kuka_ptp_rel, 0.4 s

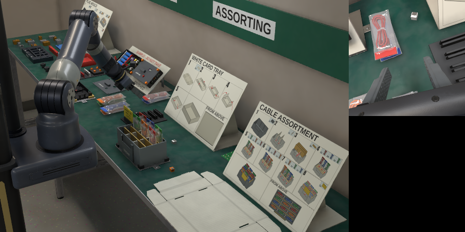R joints -50 69 62 -55 38 94, 565 422 81, 62 -4 -78, -6 -100 1, 58. Torso joints 581. Base. Camera -359 -1503 1000, 45 78 -44, 86 -51 0

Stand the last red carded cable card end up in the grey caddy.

PTP_REL {A1 -3.00, A2 8.26, A3 -11.66, A4 -7.08, A5 5.05, A6 6.32}
